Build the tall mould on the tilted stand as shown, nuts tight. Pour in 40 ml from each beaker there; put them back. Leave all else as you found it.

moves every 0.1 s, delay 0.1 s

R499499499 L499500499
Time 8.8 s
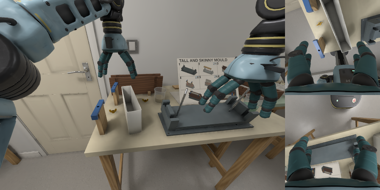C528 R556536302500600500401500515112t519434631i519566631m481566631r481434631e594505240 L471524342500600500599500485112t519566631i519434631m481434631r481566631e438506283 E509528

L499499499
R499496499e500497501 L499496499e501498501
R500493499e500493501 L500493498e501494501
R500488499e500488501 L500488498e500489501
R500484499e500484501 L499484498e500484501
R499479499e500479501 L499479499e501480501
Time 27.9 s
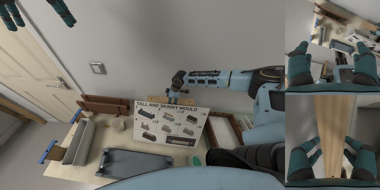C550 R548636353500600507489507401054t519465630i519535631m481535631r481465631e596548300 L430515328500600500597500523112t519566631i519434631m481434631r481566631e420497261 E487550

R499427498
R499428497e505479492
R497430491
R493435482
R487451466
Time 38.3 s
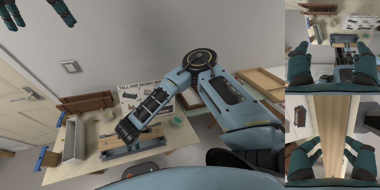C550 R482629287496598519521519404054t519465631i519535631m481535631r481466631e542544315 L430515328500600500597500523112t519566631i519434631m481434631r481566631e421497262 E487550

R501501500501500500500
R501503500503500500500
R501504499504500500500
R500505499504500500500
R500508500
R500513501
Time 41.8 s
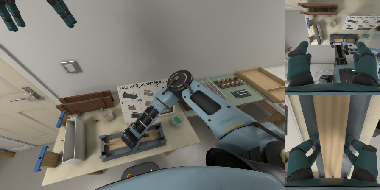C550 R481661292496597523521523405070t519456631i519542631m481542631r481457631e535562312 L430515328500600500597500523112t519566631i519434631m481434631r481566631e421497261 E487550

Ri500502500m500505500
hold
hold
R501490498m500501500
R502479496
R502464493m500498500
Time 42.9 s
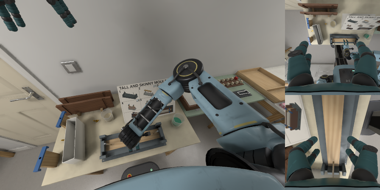C550 R482642288495597523521523405071t519456631i519543631m481544631r481457631e538552314 L430515328500600500597500523112t519566631i519434631m481434631r481566631e420497261 E487550

R503444489e508466499
R503445489
R503450489
R503459491
R502473493
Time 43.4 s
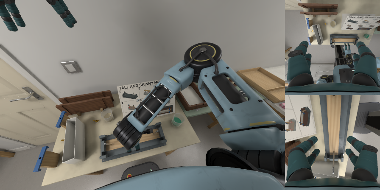C550 R483620284495597523521524405070t519456631i519543631m481543631r481457631e542538314 L430515328500600500597500523112t519566631i519434631m481434631r481566631e421497262 E487550

R501485496
hold
hold
hold
hold
B503501503
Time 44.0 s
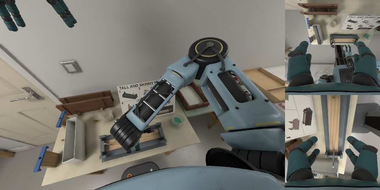C550 R483616284496597523521523405070t519456631i519543631m481543631r481457631e542536314 L430515328500600500597500523112t519566631i519434631m481434631r481566631e421497261 E487550

B510505512
B520511524
B531517536
B539521546
B545525553
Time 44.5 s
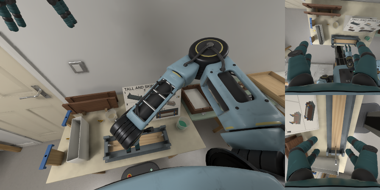C550 R482616285495597523521524405070t519456631i519543631m481543631r481457631e540536316 L429515329500600500597500523112t519566631i519434631m481434631r481566631e418498264 E487550

B548527557
B548527557
B545525554
B540522548
B533518539
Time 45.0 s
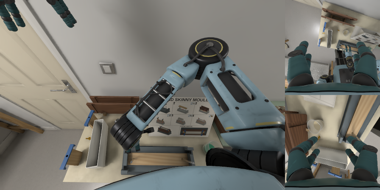C551 R483616283496597523521523405070t519456631i519543631m481543631r481457631e543536313 L430516328500600500597500523112t519566631i519434631m481434631r481566631e421497260 E487550

B523512527
B512506514
hold
hold
hold
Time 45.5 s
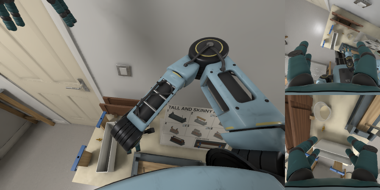C551 R484616283496597523521523405070t519456631i519543631m481543631r481457631e544535312 L430515328501600500597499523112t519566631i519434631m481434631r481566631e422497259 E487550

hold
hold
hold
hold
hold
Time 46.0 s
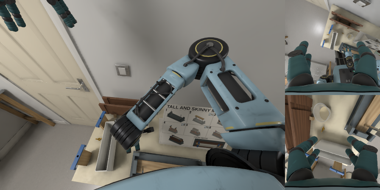C550 R483616284496597523521523405070t519456631i519543631m481543631r481457631e543536314 L429516329500600500597500523112t519566631i519434631m481434631r481566631e421497262 E487550

hold
hold
hold
hold
R496502511499502500500t500506500i500493500m500492500r500507500
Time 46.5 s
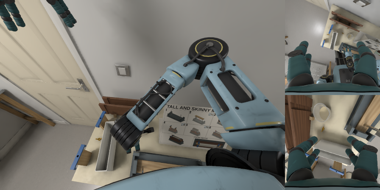C550 R483616284496597523521523405070t519456631i519543631m481543631r481457631e542536314 L430515328500600500597500523112t519566631i519434631m481434631r481566631e420497262 E487550

R492505523497504500500t500511500i500488500m500488500r500512500
R487509541495507500500t500511500i500488500m500488500
R482512556494509500500t500512500i500488500m500488500r500512500
R478514568493511500500t500502500i500498500m500498500r500502500
R476516574492512500500t500505499i500493499m500492499r500508499
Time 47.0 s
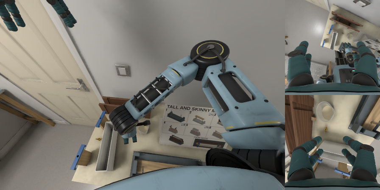C550 R480619294497598519516519403047t519468631i519532631m481532631r481468631e545538315 L430515328500600500597500523112t519566631i519434631m481434631r481566631e420497262 E487550

R475517577492513500500t500505500i500495500m500496500r500505500e493520501
R475517578492514501500m500495500 Le501501502
R475516576492513501500t500501500i500499500m500499500r500501500
R476514573493513501500t500505498i500491498m500491498r500509498
R480513562494511501500t500501500i500499500m500500501r500501500
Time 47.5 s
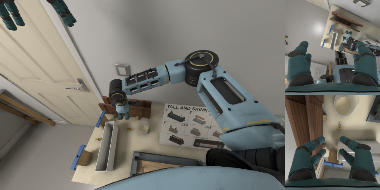C550 R470625323500600507499507400035t519475631i519525631m481526631r481474631e542546315 L430515328500600500597500523112t519566631i519434631m481434631r481566631e421497261 E487550

R484510549496509501500t500505499i500494499m500495499r500506499
R490507531t500499501i500502501m500502501r500498501
R495503516499503501500
Ri500503501
hold
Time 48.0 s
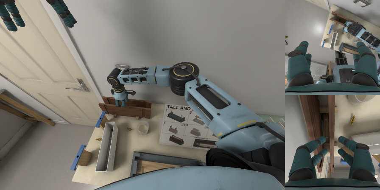C550 R464629341501600500488500401029t519477631i519522631m481523631r481478631e533554312 L430515328500600500597500523112t519566631i519434631m481434631r481566631e421497261 E487550

Rr500499500
hold
R501501499
R501508498501500500500
R501516497
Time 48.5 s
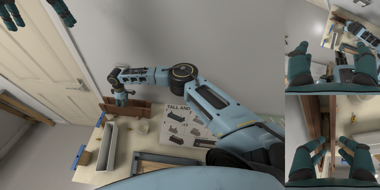C550 R464630342500600500488500401032t519476631i519524631m481523631r481476631e532555312 L430515328500600500597500523112t519566631i519434631m481434631r481566631e421497261 E487550

R501523497
R501528497
R501528498
R501527498
R501524498
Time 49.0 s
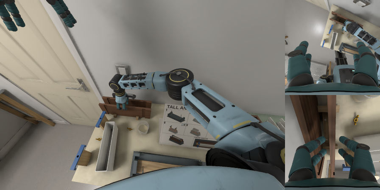C550 R464639341500600500488500401032t519476631i519524631m481523631r481476631e531559311 L430515328500600500597500523112t519566631i519434631m481434631r481566631e421497261 E487550

R501520498
R501513499
hold
hold
hold
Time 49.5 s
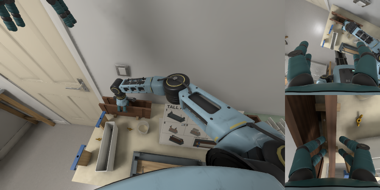C550 R464645341500600500488500401032t519476631i519524631m481523631r481476631e529564310 L430515328500600500597500523112t519566631i519434631m481434631r481566631e421497261 E487550

hold
Rt500505500i500494500m500495500r500505500
hold
Rt500505500m500495500r500505500
Rt500505500i500494500m500495500r500505500
Rt500505500i500494500m500495500r500505500
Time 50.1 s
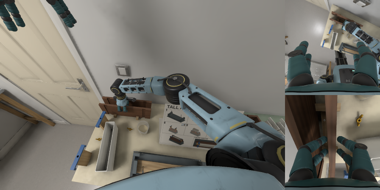C550 R464645341500600500488500401021t519481631i519518631m481519631r481481631e529564310 L430515328500600500597500523112t519566631i519434631m481434631r481566631e421497261 E487550

Rt500505500m500495500r500505500
Rt500505500i500494500m500495500r500505500
Rt500500499i500499500m500495500r500506500
Rt500505498i500492497m500494497r500507497
Rt500514494i500479490m500481491r500520491
Rt500522489i500469481m500470482r500531481
Rt500523488i500466478m500468480r500533479
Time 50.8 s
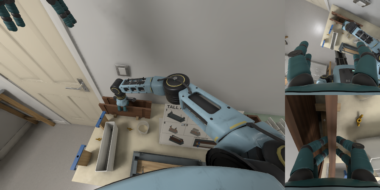C550 R464646341500600500488500401010t519487630i519513631m481513631r481487631e529564310 L430515328500600500597500523112t519566631i519434631m481434631r481566631e421497261 E487550

Rt500522489i500467479r500532480
Rt500521489
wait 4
R502498499
hold
hold
hold
R502491498e499493502
R502483498
R501470498
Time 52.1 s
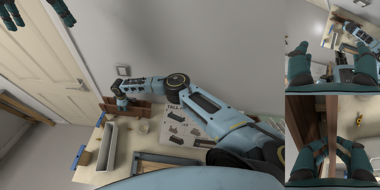C550 R464645341500600500488500401009t519487630i519513631m481513630r481487631e529563310 L430515328500600500597500523112t519566631i519434631m481434631r481566631e421497261 E487550

R501458499
R501444499
R501434499e508468506
R501428498e508464504
R501426498e506464502
